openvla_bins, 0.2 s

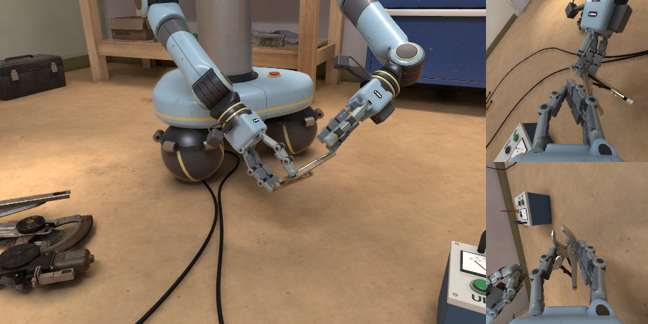R 79 33 755, 61 78 -15, -59 57 57, 38. L 160 -38 724, -71 68 -19, -13 14 98, 0. Camera 502, -2 -91 -41

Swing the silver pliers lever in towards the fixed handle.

129 127 129 138 119 118 71 130 128 133 129 127 130 1
